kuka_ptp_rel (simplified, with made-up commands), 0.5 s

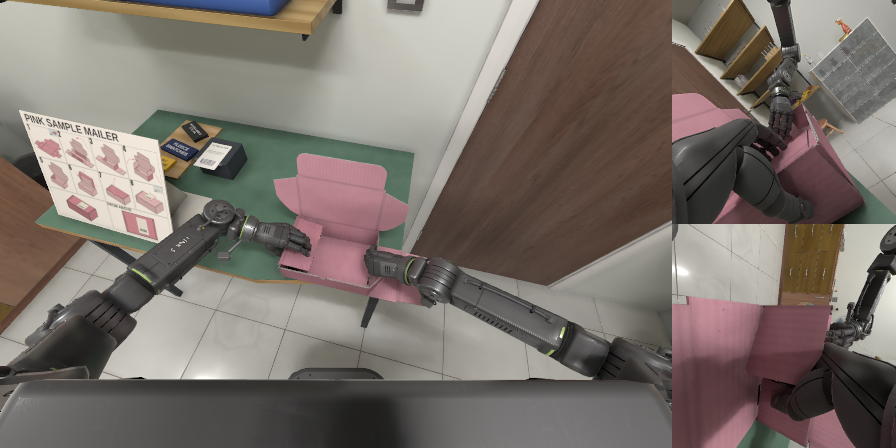R joints 13 48 -56 112 27 -22 -53, 432 -104 815, 76 4 -65, -10 99 -5, 0, tips 12 33 104, 17 46 105, 3 42 105, -11 40 102, -23 40 92. L joints 27 37 -45 79 -66 69 87, 432 108 836, -7 -48 -87, 12 87 -48, 64, tips 14 -1 104, 18 -77 106, 3 -78 105, -11 -74 102, -23 -75 92. Torso joints 780. Base. Head 0 56. Camera 122 1 1438, 56 0 -83, 0 -100 0

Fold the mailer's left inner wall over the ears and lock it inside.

R: PTP_REL {A1 -0.09, A2 -0.07, A3 0.07, A4 0.06, A5 -0.13, A6 -0.10, A7 0.01}
L: PTP_REL {A1 8.31, A2 1.42, A3 -12.35, A4 5.97, A5 -16.87, A6 -3.89, A7 13.77}
L: GRIP(50.4)
L: SET_thumb({thumb_x -0.7, thumb_y -1.1, thumb_z -0.2})
L: SET_index({index_x 0.1, index_y 2.6, index_z 0.3})
L: SET_middle({middle_x 0.0, middle_y 2.0, middle_z -0.1})
L: SET_ring({ring_x 0.1, ring_y 1.5, ring_z -0.1})
L: SET_little({little_x 0.1, little_y 0.9, little_z -0.2})
